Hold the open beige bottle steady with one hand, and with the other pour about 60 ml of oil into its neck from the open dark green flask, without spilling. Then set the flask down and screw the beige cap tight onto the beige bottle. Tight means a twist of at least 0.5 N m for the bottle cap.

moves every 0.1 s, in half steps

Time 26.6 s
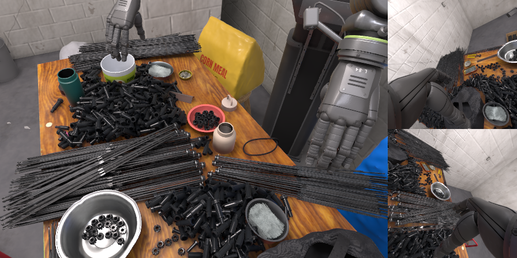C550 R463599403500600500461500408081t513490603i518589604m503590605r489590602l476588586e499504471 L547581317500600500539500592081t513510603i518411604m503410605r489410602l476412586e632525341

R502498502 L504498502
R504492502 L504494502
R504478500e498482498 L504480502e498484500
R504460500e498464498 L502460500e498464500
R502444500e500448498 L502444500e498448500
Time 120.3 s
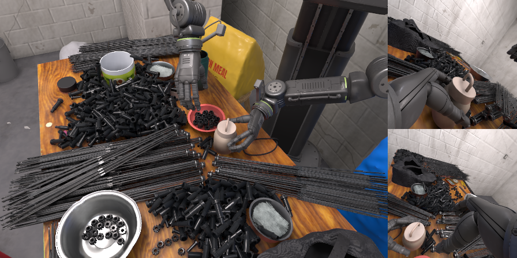C550 R506625386530595491470500405072t513497604i518582605m503582605r489582602l477581589e476547474 L528659383407536487486500599079t513507604i518417606m504414606r490414602l477415587e633618398

L542438517504478486500i500497499e533508523
R502498502 L541432519504472482500e523508545
L539432521505470480500e516508570
L535440519504472484500e510504582
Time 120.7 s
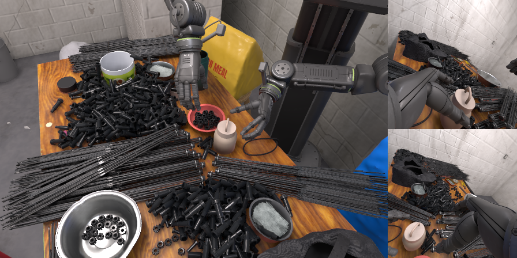C550 R506625386530595491470500405072t513497604i518582605m503582605r489582602l477581589e476547474 L535648385414545476473499596079t513507604i518417606m504414606r490414602l477415587e638619404

L530452515504476488500e504500578
L520470509502484492500e499498552
Le497498526
hold
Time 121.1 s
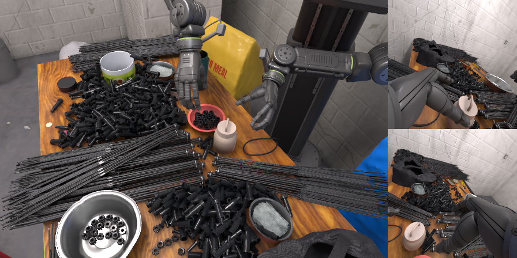C550 R506625386529595491470500405072t513497604i518582605m503582605r489582602l477581589e476547474 L539642387420550468462500593079t513507604i518417606m504414606r490414602l477415587e639619414

hold
hold
hold
hold
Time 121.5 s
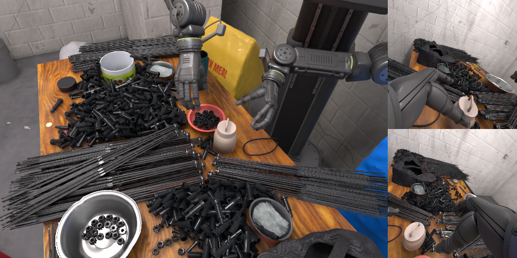C550 R506625386529595491470500405072t513497604i518582605m503582605r489582602l477581589e476547474 L539642387420550467462500593079t513507604i518417606m504414606r490414602l477415587e639619414

hold
hold
hold
hold
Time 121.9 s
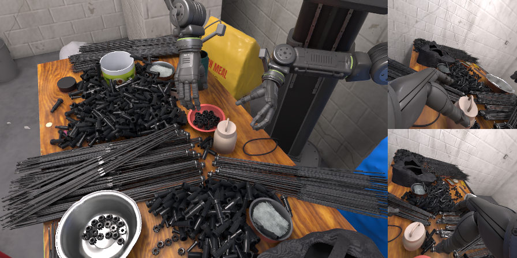C550 R506625386529595491470500405072t513497604i518582605m503582605r489582602l477581589e476547474 L539642387420550467462500593079t513507604i518417606m504414606r490414602l477415587e639619414

hold
hold
hold
hold
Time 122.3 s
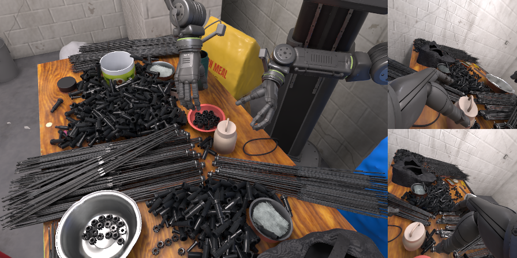C550 R506625386529595491470500405072t513497604i518582605m503582605r489582602l477581589e476547474 L539642387420550467462500593079t513507604i518417606m504414606r490414602l477415587e639619414

hold
hold
hold
hold
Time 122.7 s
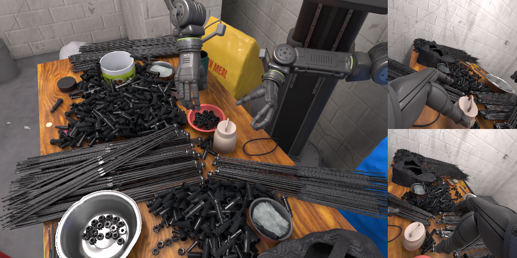C550 R506625386529595491470500405072t513497604i518582605m503582605r489582602l477581589e476547474 L539642387420550467462500593079t513507604i518417606m504414606r490414602l477415587e639619414

hold
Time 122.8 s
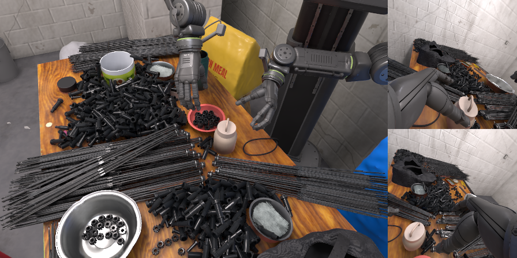C550 R506625386529595491470500405072t513497604i518582605m503582605r489582602l477581589e476547474 L539642387420550467462500593079t513507604i518417606m504414606r490414602l477415587e639619414

hold
hold
hold
hold
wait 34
done
